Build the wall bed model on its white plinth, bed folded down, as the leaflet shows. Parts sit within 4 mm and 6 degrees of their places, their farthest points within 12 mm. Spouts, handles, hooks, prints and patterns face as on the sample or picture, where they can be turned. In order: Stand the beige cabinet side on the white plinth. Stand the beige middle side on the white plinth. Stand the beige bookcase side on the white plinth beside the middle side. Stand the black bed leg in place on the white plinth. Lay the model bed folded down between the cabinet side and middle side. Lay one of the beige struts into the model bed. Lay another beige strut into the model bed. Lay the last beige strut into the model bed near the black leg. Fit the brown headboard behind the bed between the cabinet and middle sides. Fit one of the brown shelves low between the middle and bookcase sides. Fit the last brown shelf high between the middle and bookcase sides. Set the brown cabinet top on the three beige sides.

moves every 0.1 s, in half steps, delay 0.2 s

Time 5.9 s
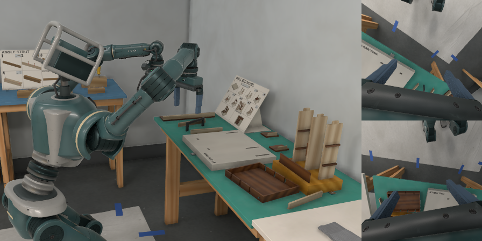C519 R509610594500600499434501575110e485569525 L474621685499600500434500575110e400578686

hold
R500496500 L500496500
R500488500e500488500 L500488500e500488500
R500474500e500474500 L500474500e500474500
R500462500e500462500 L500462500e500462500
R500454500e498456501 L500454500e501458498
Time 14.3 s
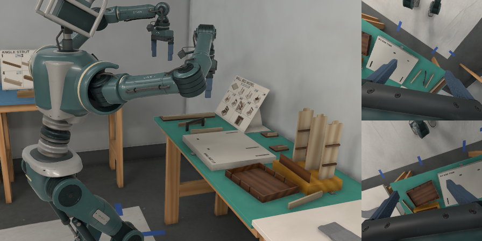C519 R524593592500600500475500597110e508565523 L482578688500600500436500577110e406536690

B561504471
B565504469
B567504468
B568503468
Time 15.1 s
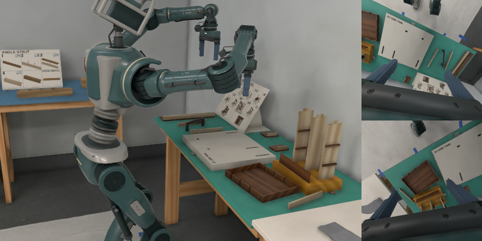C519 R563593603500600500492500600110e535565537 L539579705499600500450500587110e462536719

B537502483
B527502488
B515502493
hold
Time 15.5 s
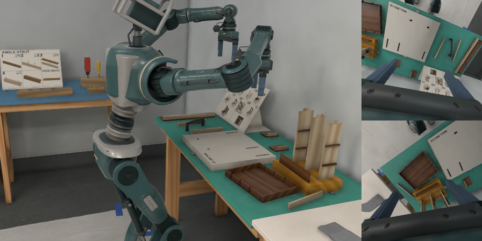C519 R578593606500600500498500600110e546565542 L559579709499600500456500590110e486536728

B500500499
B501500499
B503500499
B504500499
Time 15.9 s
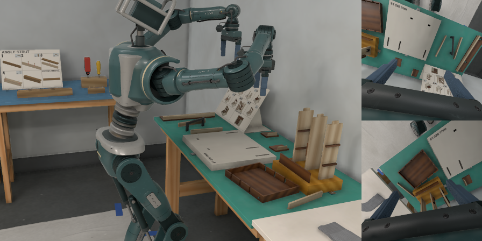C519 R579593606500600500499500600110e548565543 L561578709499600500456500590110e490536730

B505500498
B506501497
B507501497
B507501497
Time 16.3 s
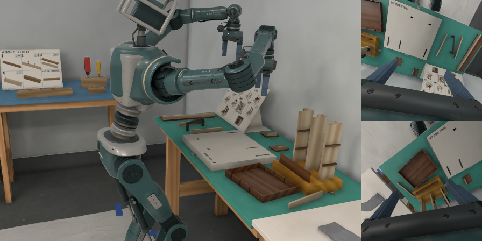C519 R580593606500600500499500600110e549565543 L563578709499600500457500590110e492536731

B508500496
B508500496
B509501496
B509501495
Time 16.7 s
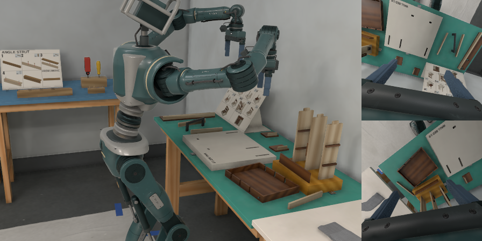C519 R583593606500600500500500600110e550565544 L567578710499600500458500591110e496536732

B510501495
B510501495
B511501495
B511501495
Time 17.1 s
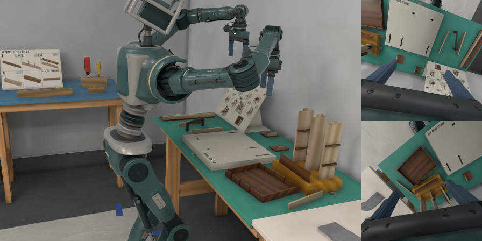C519 R586593607500600500502500600110e552565544 L571579710499600500459500591110e500536733

B511501495
B511501495
B511501495
B511501495
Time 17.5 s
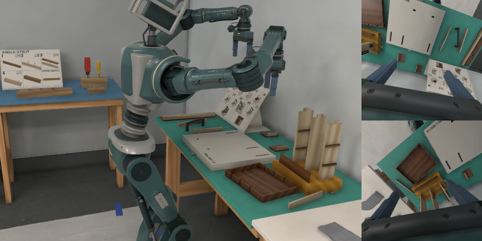C519 R589593607500600500503500600110e555565545 L576579711499600500460500592110e506536735

B510501495
B510500495
B510500495
B510501495
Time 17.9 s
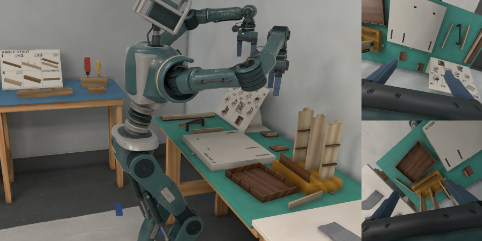C519 R593593607500600500505500600110e558565546 L581579712499600500462500592110e511536736

B509501495
B508501496
B508501497
B507501497
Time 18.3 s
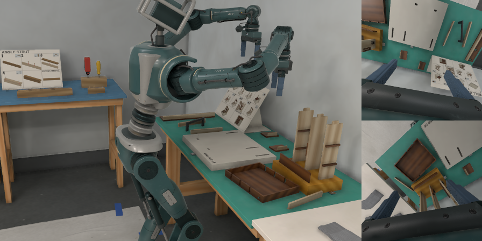C519 R596593607500600500506500600110e560565547 L586579712499600500463500593110e516536738

B506500497
B506500497
B505500498
B504501498
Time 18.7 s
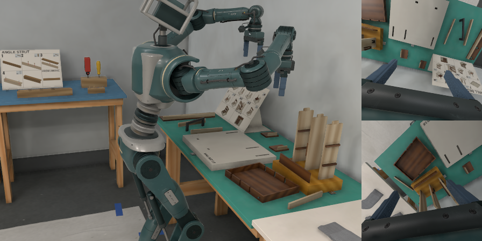C519 R598593608500600500507500600110e561565547 L589579712499600500464500593110e520536738

hold
B502500499
hold
hold
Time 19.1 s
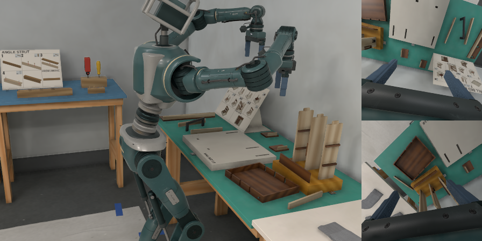C519 R599593608500600500507500600110e562565548 L591579712499600500464500593110e522536739

hold
hold
hold
hold
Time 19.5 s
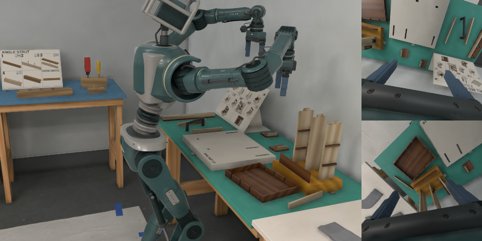C519 R599593608500600500508500600110e563565547 L591579712499600500464500593110e522536739

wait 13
R504502501500508500460 L492502509
R509504501500516500460 L481506519
R518506503500530500460 L465510536
R525506505500542500460 L450514549
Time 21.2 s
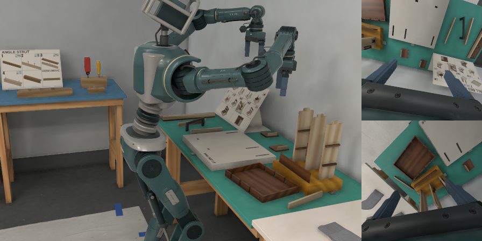C519 R600593608500600500511500599101e563565548 L590579713499600500464500593110e522536740

R531510505500554500460 L436520564
R537512505500560500460 L425522575500500500460e425504575
R540512507500564500467 L420524581500500500460e416508574
R538512507500566500500 L420524579500500500460e414518568
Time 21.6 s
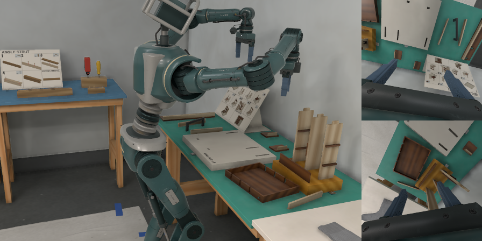C519 R606595608500600500543500590065e565565549 L579583724500600500464500593110e512536752

R537514505500566500500 L418524580501500502460e415526564
R539514505500566500500 L418524582501500502460e413532558
R540512507500566500500 L420524579501500502460e413538552
R540512507500566500500 L422524579501500502464e415544545
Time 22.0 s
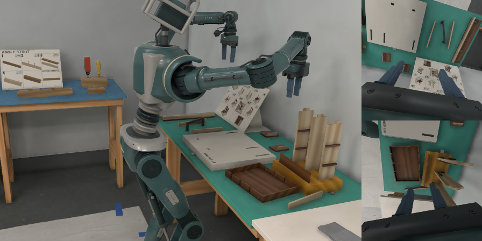C519 R614598610500600500580500560037e567564553 L561588742500600500464500593077e494539767

R537512505500564500500 L431520569e425540534
R537512505500566500500 L444516555
R539514505500566500500 L460512540
R540514507500566500500 L475508527
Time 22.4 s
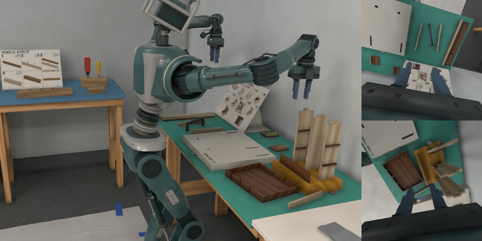C519 R623601611500600500600500509037e571563559 L544593758499600500465500594037e473550778

R540514507500566500500e512492526 L488504514
R539512505500566500500
R539510505500564500500
R539514505500564500500
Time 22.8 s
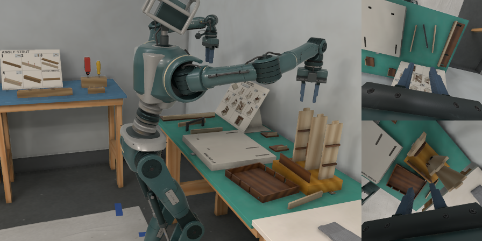C519 R631603612500600500594500467037e574562563 L541594762499600500465500594036e469553780

R540514507498566499500
R538514507498566501500
R533516506500560500500
R530520503500552500500
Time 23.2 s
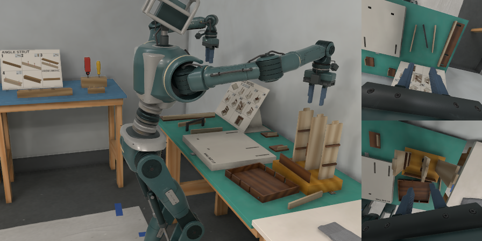C519 R639606613500600499568499427037e577562570 L541594762499600500465499593036e470553779

R523524501500540500500
R518524503500528500500
R509520501499516498500
R502516501
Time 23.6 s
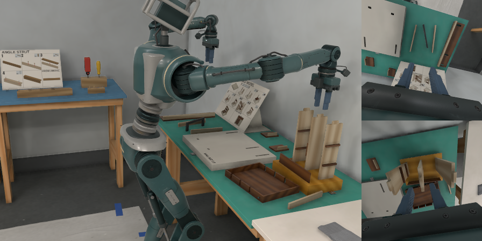C519 R645610614500600499539499408037e580564576 L541594762499600500465499593036e470553779

R500508500
hold
hold
hold
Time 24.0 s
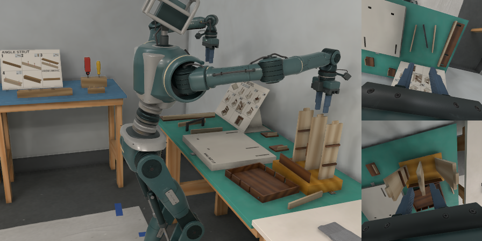C519 R645613614500600499535499406037e581565577 L541594762499600500465499593036e470553779

R500506500
R500516500
R499532502
R499542502498500501500
R500550500
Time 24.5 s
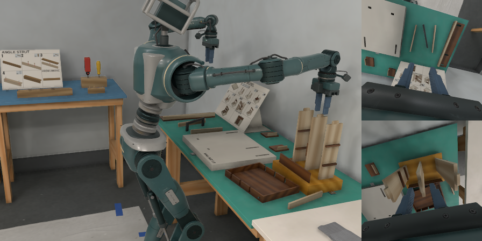C519 R645615614501600499535499406037e581566576 L541594762499600500465499593036e470553779

R500554500
R500554500
R500548500
R500534500
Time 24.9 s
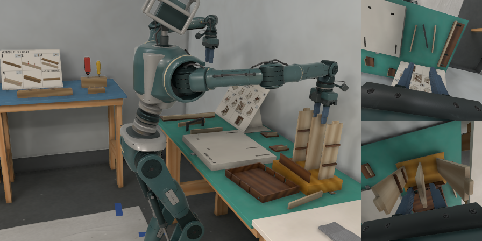C519 R645626614500600498535498406037e581570576 L541594762499600500465499593036e470553779

R500522500
R500510500
hold
hold
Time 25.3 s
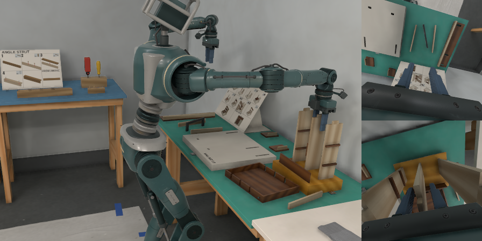C519 R645633614500600498535498406037e582573575 L541594762499600500465499593036e470553779

R500500500500500500463
hold
hold
hold
hold
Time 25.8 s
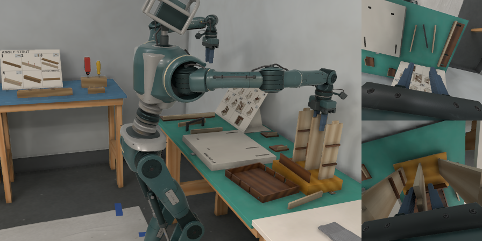C519 R645633614500600498535498406020e582574575 L541594762499600500465499593036e470553779

hold
hold
hold
R500492500
R500482500
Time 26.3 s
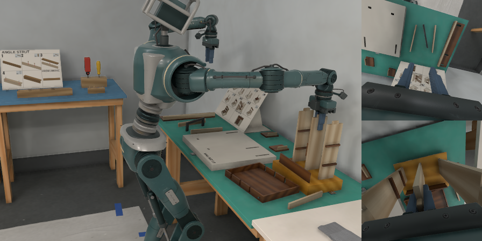C519 R645633614500600498535498406009e582574575 L541594762499600500465499593036e470553779

R500464500
R500452500
R496438499499498498500e498470501
R489432499500494500500e493466496
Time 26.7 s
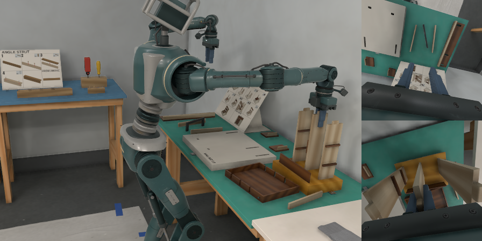C519 R645628614500600498535498406009e581572575 L541594762499600500465499593036e470553779

R470434499500484500500e488468481
R449442497500472500500e479474460
R427450500500458500500
R410458507500446500500
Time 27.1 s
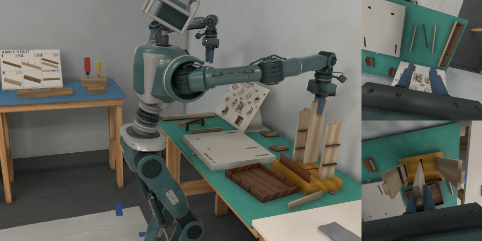C519 R641615614501600498543498410009e580566573 L541594762499600500465499593036e470553779

R405468525500440500500
R409474545501436502500
R420480566501434502500
R432486584501434502500
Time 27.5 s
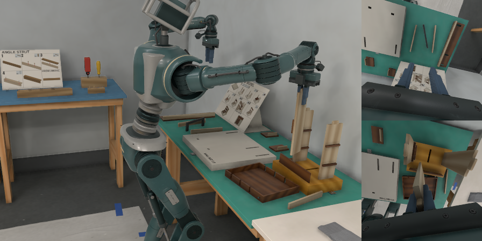C519 R620606619502600498578498437009e573562562 L541594762499600500465499593036e470553779

R438490597501434502500e519480547
R439490600501432502500
R439488600500434500500
R441490600500434500500
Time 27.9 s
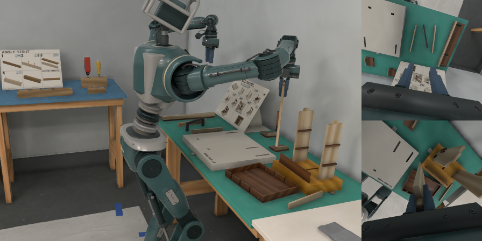C519 R608604635501600499597499475009e575560567 L541594762499600500465499593036e470553779

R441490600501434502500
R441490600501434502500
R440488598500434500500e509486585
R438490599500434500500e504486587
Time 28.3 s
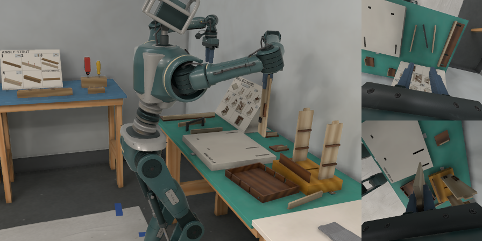C519 R594601659501600499595500530009e581557587 L541594762499600500465499593036e470553779

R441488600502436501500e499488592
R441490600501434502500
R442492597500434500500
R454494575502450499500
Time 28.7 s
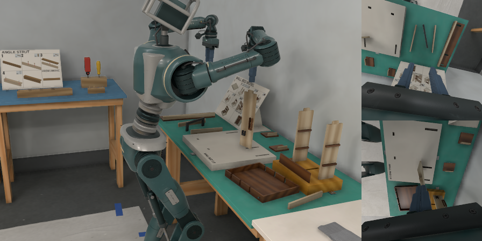C519 R583599678500600499574500567000e581554601 L541594762499600500465499593036e470553779

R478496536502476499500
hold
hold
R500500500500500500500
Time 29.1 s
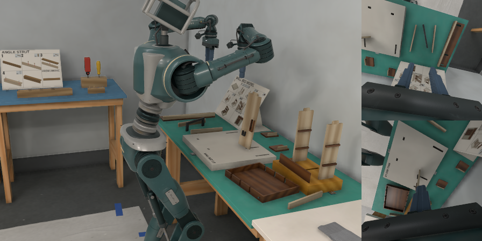C519 R575598691501600499552500586000e579554617 L541594762499600500465499593036e470553779

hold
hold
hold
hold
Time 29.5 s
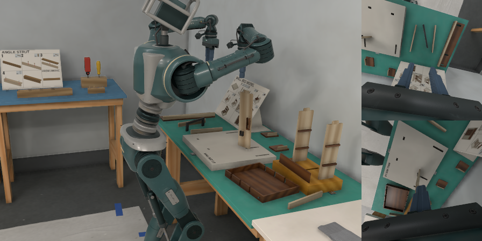C519 R575598691501600499552500586000e579554617 L541594762499600500465499593036e470553779

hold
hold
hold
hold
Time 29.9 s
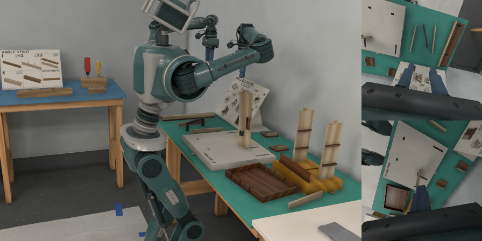C519 R575598691501600499552500586000e579554617 L541594762499600500465499593036e470553779

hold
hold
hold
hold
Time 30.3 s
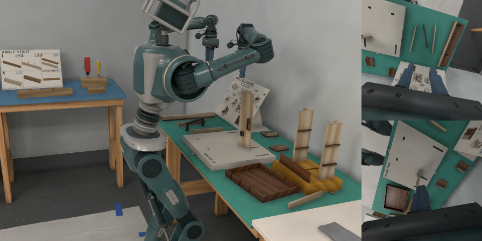C519 R575598691501600499552500586000e579554617 L541594762499600500465499593036e470553779

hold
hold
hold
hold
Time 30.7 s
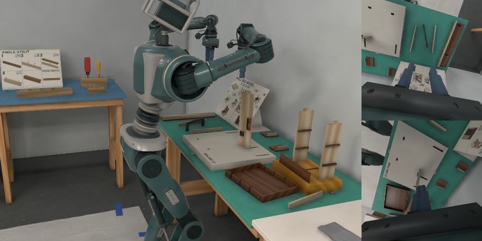C519 R575598691501600499552500586000e579554617 L541594762499600500465499593036e470553779

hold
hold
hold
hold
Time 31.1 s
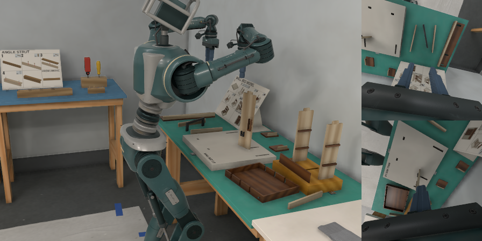C519 R576598691501600499552500586000e579554617 L541594762499600500465499593036e470553779

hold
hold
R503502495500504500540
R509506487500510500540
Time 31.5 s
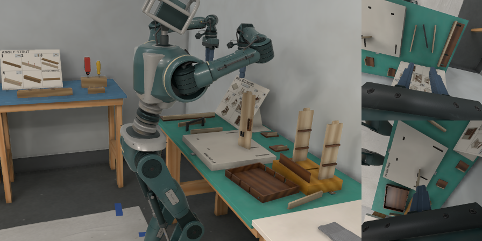C519 R575598691501600499552500586000e579554617 L541594762499600500465499593036e470553779

R515510474500518500540
R520512464500524500534
R523516458499528498500
R524520457498528499500
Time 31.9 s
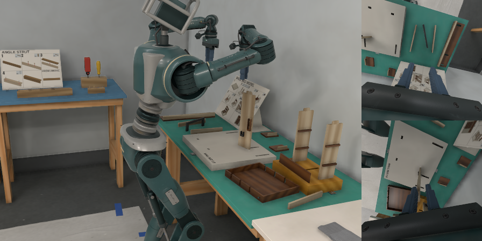C519 R578600687501600499560500580024e580555614 L541594762499600500465499593036e470553779

R520524464498524501500
R515526474500518500500
R509524487499510498500
R503518495499504498500
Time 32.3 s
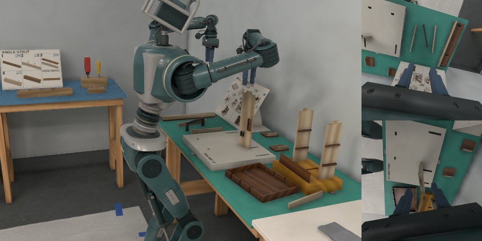C519 R582604679501600498574500568044e582556606 L541594762499600500465499593036e470553779

R500510500500502500500
hold
hold
R500500500
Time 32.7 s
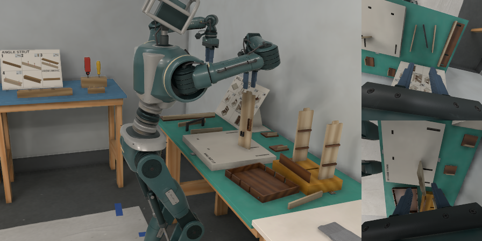C519 R583607678502600498576500565044e582558603 L541594762499600500464499593036e470553780

hold
R500508500
R501516498
R501530498
R501542498
R501552498
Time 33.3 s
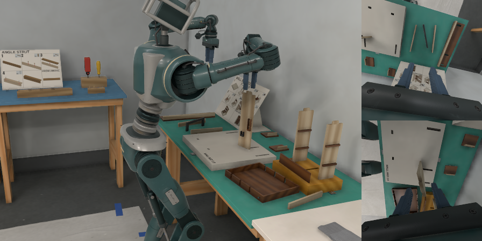C519 R583609677502600499576500565044e583559603 L541594762499600500465499593036e470553779

R502554499502500501500
R500552500
R500548500500500500500
R500536500
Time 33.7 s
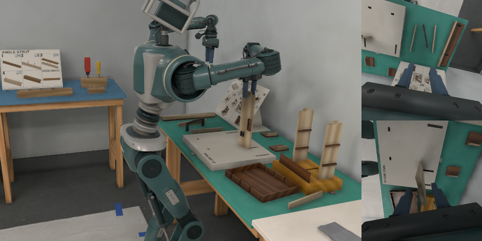C519 R583619677501600499576500565044e584564602 L541594762499600500465499593036e470553779

R500522500
R500510500
hold
hold
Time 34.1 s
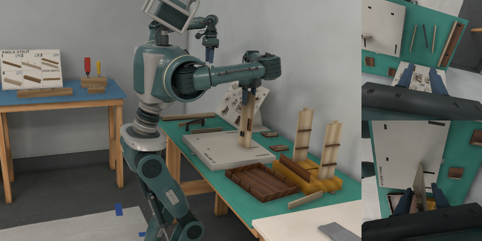C519 R583627677501600499576500565044e585568602 L541594762499600500465499593036e470553779

R500500500500500500460
R500500500500500500460
R500500500500500500461
hold
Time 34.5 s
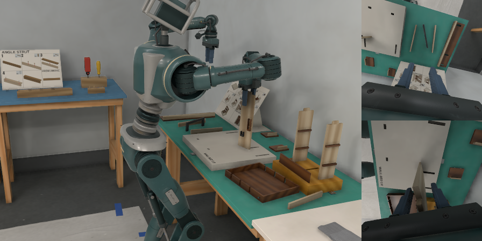C519 R583627677501600499576500565039e585568602 L541594762499600500465499593036e470553779

hold
hold
hold
hold
